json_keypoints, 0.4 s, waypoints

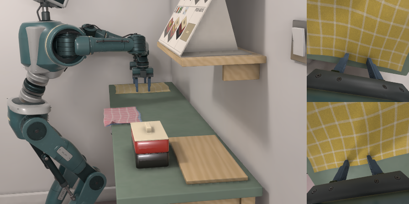R 524 -1 817, 2 6 -100, 92 -40 0, 54. L 612 203 818, -3 -6 -100, -91 41 0, 53. Base. Camera -484 -1888 1281, 48 84 -24, 87 -50 -2
{"right": {"points": [521.3, -8.4, 936.8, 490.4, 14.2, 817.3, 557.8, -15.5, 817.0]}, "left": {"points": [615.1, 211.0, 937.4, 578.4, 218.3, 817.7, 645.4, 188.6, 817.7]}, "base": [0.0, 0.0, 0.000]}

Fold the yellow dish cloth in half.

{"right": {"points": [521.1, -8.3, 930.0, 490.2, 14.3, 810.4, 557.7, -15.5, 810.1]}, "left": {"points": [614.8, 211.0, 931.0, 578.1, 218.3, 811.2, 645.2, 188.6, 811.3]}, "base": [-0.1, -0.1, 0.000]}
